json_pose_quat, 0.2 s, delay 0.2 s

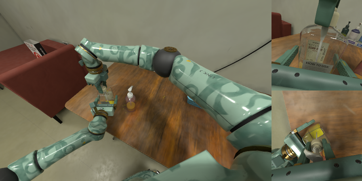R 569 15 169, 1 0 -100, 79 -61 1, 31. L 575 8 80, 93 -35 -14, -35 -94 1, 100. Base. Head -20 48. Camera 167 -27 557, 63 -23 -74, -34 -94 0
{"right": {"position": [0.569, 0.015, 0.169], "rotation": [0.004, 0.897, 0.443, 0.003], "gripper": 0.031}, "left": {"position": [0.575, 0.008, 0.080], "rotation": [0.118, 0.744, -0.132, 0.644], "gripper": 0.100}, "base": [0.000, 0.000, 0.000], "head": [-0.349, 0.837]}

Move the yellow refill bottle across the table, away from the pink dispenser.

{"right": {"position": [0.569, 0.015, 0.177], "rotation": [0.003, 0.896, 0.443, -0.002], "gripper": 0.023}, "left": {"position": [0.567, 0.012, 0.081], "rotation": [0.102, 0.742, -0.127, 0.651]}, "head": [-0.347, 0.837]}
